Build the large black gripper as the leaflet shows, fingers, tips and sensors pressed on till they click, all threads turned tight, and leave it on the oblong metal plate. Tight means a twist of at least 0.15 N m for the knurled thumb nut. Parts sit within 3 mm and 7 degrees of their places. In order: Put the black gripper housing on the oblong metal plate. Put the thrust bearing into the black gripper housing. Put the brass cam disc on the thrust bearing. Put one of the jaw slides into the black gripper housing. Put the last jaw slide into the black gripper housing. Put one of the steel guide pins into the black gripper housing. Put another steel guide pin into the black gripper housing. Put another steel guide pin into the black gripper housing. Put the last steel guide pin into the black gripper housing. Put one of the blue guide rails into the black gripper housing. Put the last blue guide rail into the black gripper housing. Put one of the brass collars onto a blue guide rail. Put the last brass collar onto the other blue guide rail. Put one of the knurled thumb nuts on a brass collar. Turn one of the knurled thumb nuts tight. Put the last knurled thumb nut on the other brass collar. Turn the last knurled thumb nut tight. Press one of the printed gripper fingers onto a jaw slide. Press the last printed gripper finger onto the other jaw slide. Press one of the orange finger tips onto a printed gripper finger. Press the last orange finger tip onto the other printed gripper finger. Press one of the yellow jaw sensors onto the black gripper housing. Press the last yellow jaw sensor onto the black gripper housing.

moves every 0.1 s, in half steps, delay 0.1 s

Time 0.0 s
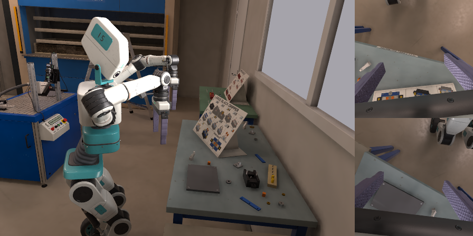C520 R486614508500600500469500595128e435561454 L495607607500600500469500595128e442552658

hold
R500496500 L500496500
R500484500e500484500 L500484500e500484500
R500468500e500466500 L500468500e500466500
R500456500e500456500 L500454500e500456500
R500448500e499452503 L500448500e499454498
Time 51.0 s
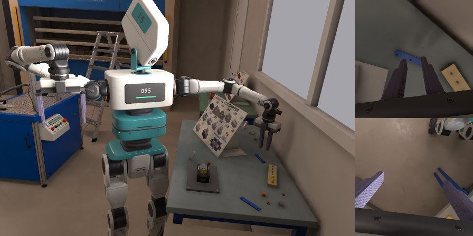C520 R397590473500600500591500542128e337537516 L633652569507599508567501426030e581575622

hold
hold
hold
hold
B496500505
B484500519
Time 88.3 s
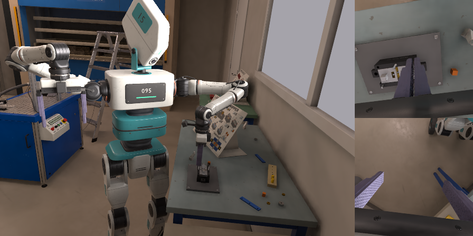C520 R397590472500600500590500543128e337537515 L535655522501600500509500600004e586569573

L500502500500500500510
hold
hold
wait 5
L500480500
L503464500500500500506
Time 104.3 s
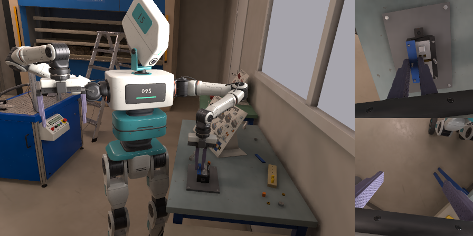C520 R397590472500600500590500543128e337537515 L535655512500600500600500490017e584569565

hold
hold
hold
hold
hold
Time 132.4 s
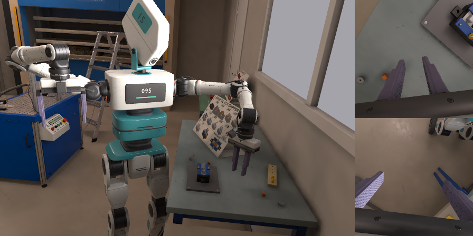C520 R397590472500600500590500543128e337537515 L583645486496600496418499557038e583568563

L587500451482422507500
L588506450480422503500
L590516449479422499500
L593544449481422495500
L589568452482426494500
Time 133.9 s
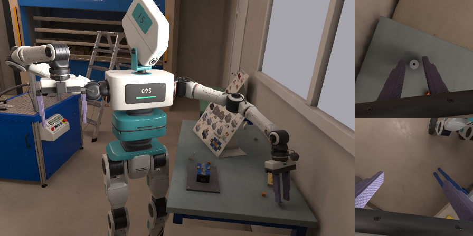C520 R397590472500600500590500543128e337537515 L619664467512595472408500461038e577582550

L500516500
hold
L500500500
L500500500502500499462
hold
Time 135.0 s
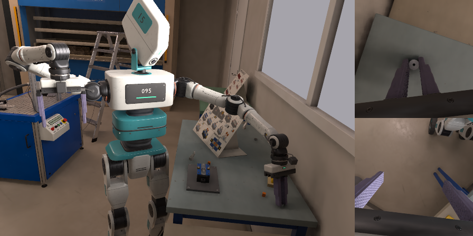C520 R397590472500600500590500543128e337537515 L619666467512595472408500461020e577582551

L463440522500484500500
L447436532501478502500
L439434539501474502500e522444557
L421438548501466502500e517446553
L401444559501458502500e513456551
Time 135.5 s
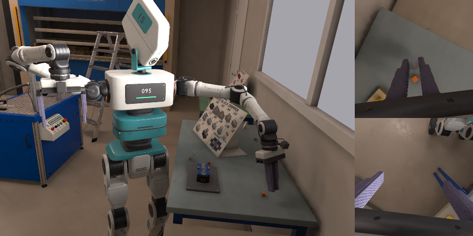C520 R397590472500600500590500543128e337537515 L606649474518595474417500444020e584568566

L393464565501454502500e507468538
L393488565501454502500e502480519
L392502566501454502500e498488501
L390502565501452502500e496490488
L390502565503452500500e493488475
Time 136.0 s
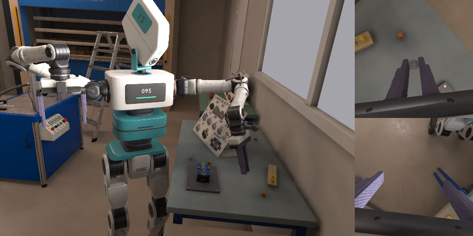C520 R397590472500600500590500543128e337537515 L577643492527595483448499415020e585562572

L392502566504454502500
L395502564504456502500
L399504560501458502500
L428514542501470502500
L462526523503484500500
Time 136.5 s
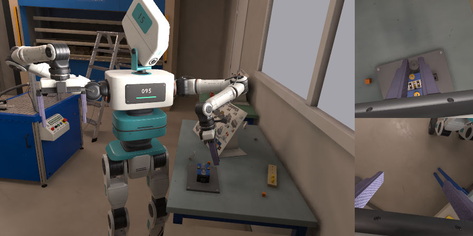C520 R397590472500600500590500543128e337537515 L549644509532595495486499401020e582562561

L485524510
L494514502501498502500
hold
hold
hold
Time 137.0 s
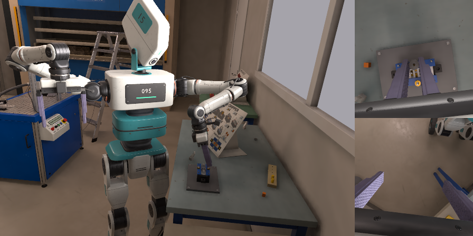C520 R397590472500600500590500543128e337537515 L546648511531595498491501400020e581563559

hold
L502502499
L503506500498500501500
L503510500
L500510500
L500510500e495498494
L500512500
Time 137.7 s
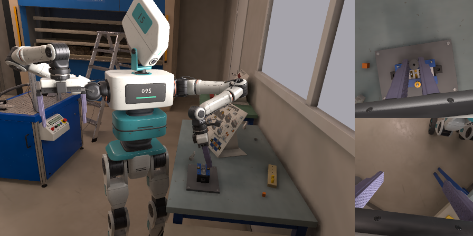C520 R397590472500600500590500543128e337537515 L547650511531595497491500400020e581564559

hold
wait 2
L500502500500500500510
L500502500500500500508
hold
hold
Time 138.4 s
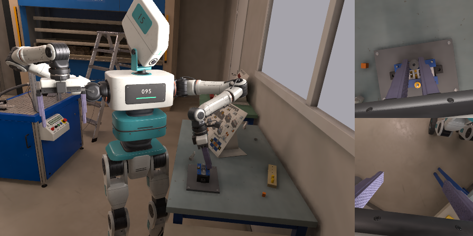C520 R397590472500600500590500543128e337537515 L547651511531595497491500400020e581564559

hold
hold
hold
L499500498500500510500
L497500500502500522500
L498502501501500527500
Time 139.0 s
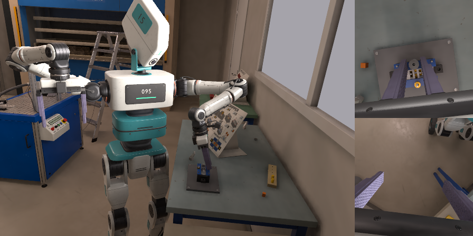C520 R397590472500600500590500543128e337537515 L546651511526597498491500400028e583565562

L498502501502500529500
L497500500502500529500
L496500498503500526472
L499500498501500517500
hold
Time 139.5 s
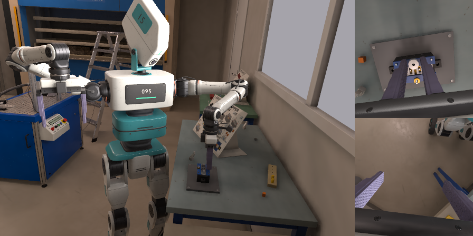C520 R397590472500600500590500543128e337537515 L546651511501600500491500400028e586568572

hold
hold
hold
L498500501500506500500
L500502503500544500500
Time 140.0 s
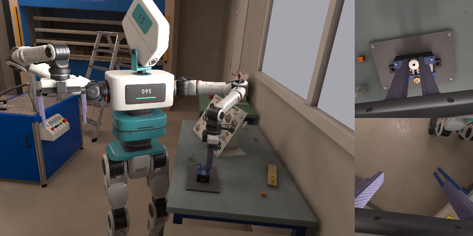C520 R397590472500600500590500543128e337537515 L546651511499600500489500401020e586568572

L500504503502588499500e499496496
L500504503502610499500
L500504503500614500500
L500504503500614500500
L500504503500616500500e499496498
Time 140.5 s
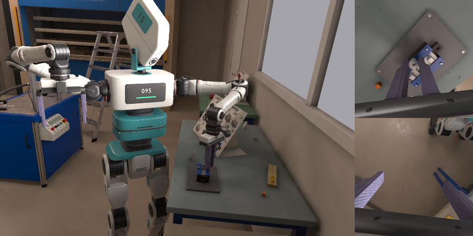C520 R397590472500600500590500543128e337537515 L546651510500600500412500453020e586568572

L500504503500616500500
L500504503502616499500
L500504503502614499500
L500504503500614500500e499496498
L500504503500616500500
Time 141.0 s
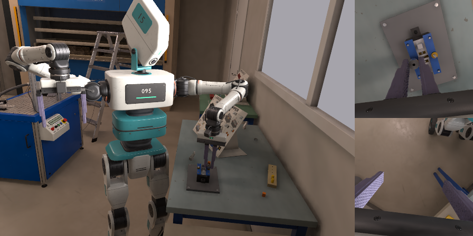C520 R397590472500600500590500543128e337537515 L546651510500600500417500556020e586567572

L500504503502616499500
L501504502502614499500
L501504502500614500500
L501504502500616500500e499500498
L501504502502616499500
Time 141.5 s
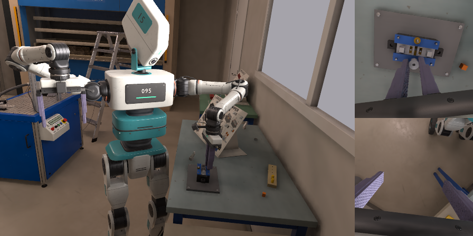C520 R397590472500600500590500543128e337537515 L546651511500600500501500600020e586567572

L501506502502614499500
L501506502500614500500e499496498
L501506502500614500500
L501506502502616499500
L501506502500616500500
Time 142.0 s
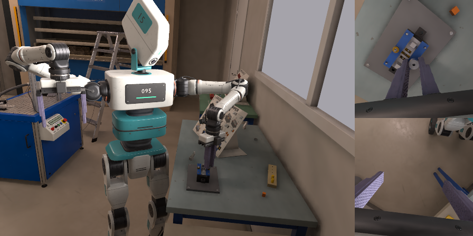C520 R397590472500600500590500543128e337537515 L546651511500600500589500545020e586567572

L501504502500614500500e500500500
L500504500499614498500
L500502500499596498500e499492498
L498502501500550500500
L498502501502514499500
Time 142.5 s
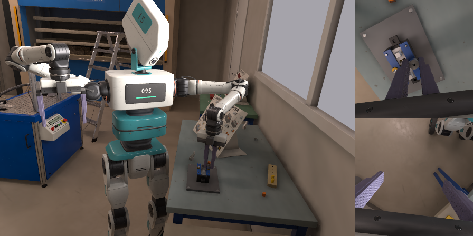C520 R397590472500600500590500543128e337537515 L546651511500600500588500452020e586566572

hold
hold
L498502501500500500500e499492498
hold
hold
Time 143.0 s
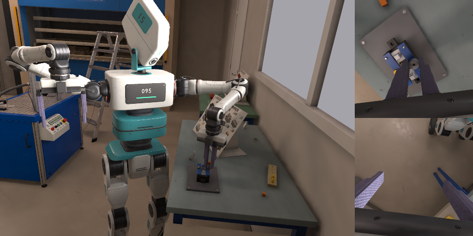C520 R397590472500600500590500543128e337537515 L546651511500600500586500450020e586565572

L500500500
hold
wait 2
L498502501500452500510
L497502502500404500508
L497502502500386500500
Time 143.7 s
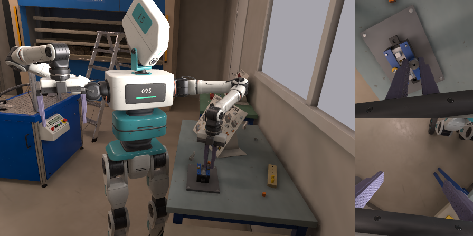C520 R397590472500600500590500543128e337537515 L546651511500600500600500493020e586565572

L498502501500384500500e500494500
L498502501500384500500
L500500500500386500500
L500500500500386500500
L502500499500384500500e500498500
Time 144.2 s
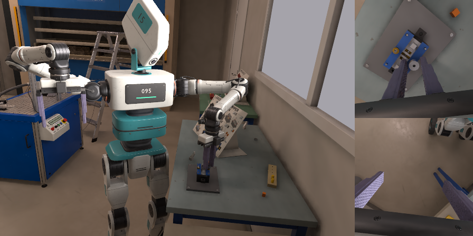C520 R397590472500600500590500543128e337537515 L545652511500600500561499580028e586566571

L500500500500384500500
L500500500500386500500
L500500500500386500500e500498500
L502500499498386501500
L500500500498386501500
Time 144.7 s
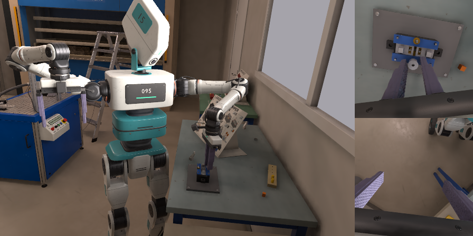C520 R397590472500600500590500543128e337537515 L545652511500600500448499585028e586565571

L500500500500386500500e499498498
L500500500500386500500
L500500500500384500500
L500500500500384500500e499498498
L500500500500386500500
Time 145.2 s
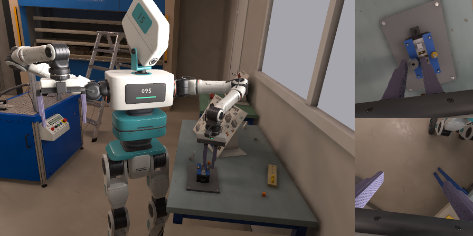C520 R397590472500600500590500543128e337537515 L545652511499600500400499503028e586565572

L499500498500386500500
L500500500500386500500e500498500
L500500500500386500500
L500500500500386500500
L500500500500384500500e499498498
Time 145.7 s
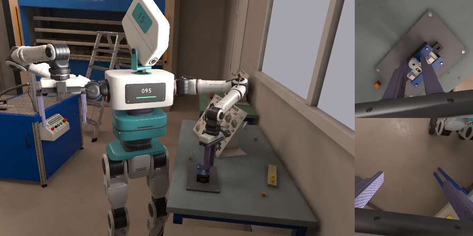C520 R397590472500600500590500543128e337537515 L545652511500600500450499413028e586565572

L500500500500392500472
L500500500500434500500
hold
L500500500
L500500500500500500500
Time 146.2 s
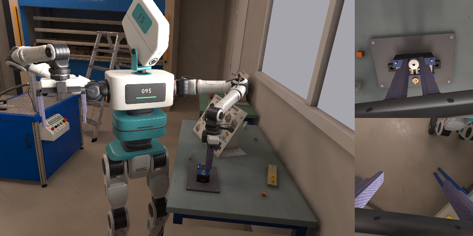C520 R397590472500600500590500543128e337537515 L545652511500600499500499400021e586565572

hold
L500500500500508500500
L500502500500548500500
L500504500500592500500
L500504500500610500500e500498500
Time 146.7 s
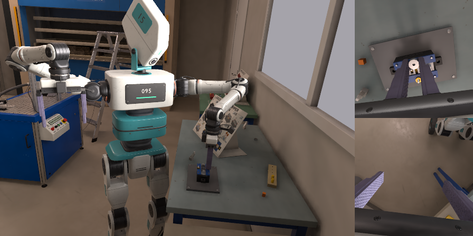C520 R397590472500600500590500543128e337537515 L545652511500600499455499411021e586566572

L500504500500614500500
L500504500500616500500
L500504500500616500500e500498500
L500504500500616500500
L500504500500616500500
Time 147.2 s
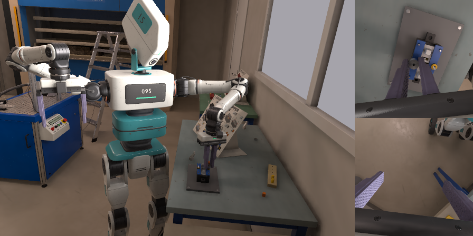C520 R397590472500600500590500543128e337537515 L546652511499600500401499488021e586565572

L499504498500616500500
L497504500500616500500e500500497
L497504500500616500500
L497504500500616500500e499496496
L498504501500616500500
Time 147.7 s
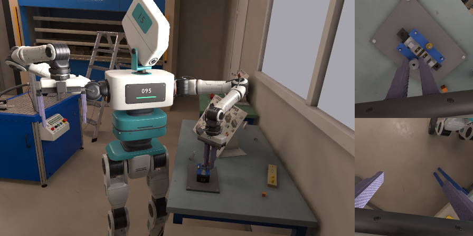C520 R397590472500600500590500543128e337537515 L546652511500600500443500582020e586565571

L498504501500616500500
L498504501501616502500
L498504501501616502500e499498498
L498504501500616500500
L498504501500616500500
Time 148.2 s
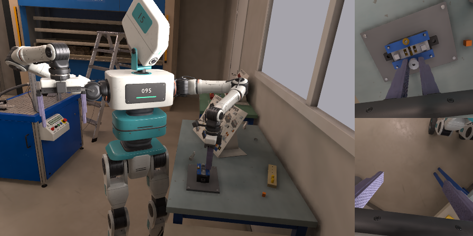C520 R397590472500600500590500543128e337537515 L546652511500600500547500588020e586565572

L498504501502616499500
L498504501502616499500e499498496
L498504501502616499500
L498504501502616499500
L498502501500616500500e499500498
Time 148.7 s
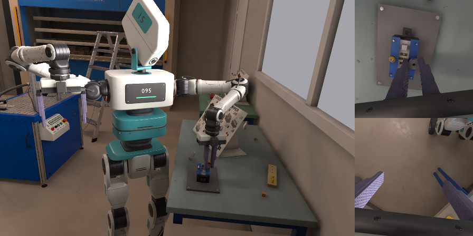C520 R397590472500600500590500543128e337537515 L546652511501600500600499499020e586566571

L498502501500608500510
L498500501500566500508
L498500501500522500500
hold
hold
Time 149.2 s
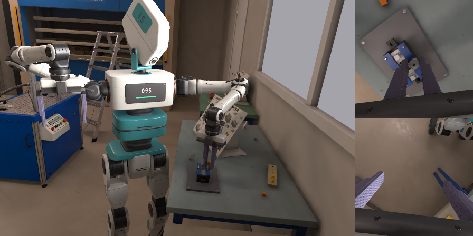C520 R397590472500600500590500543128e337537515 L545652511500600499586500450028e586565572

hold
L502500499500492500500
L502500499500452500500
L500500500500408500500e499494498
L500500500500388500500
